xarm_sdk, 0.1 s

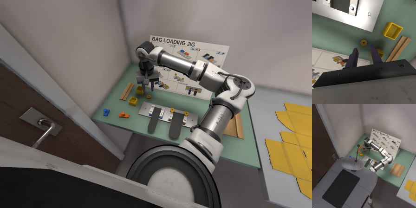R 667 188 897, -1 1 -100, -49 87 1, 36. Base. Camera 241 20 1377, 57 16 -81, 27 -96 0
arm.set_servo_cartesian([667.0, 188.3, 897.3, 179.4, -0.4, -150.5])
arm.set_gripper_position(276)
base.move(0.0, 0.0, 0.0)

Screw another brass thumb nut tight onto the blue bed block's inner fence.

arm.set_servo_cartesian([667.0, 188.3, 890.2, 179.4, -0.4, -150.5])
base.move(0.1, 0.1, 0.0)
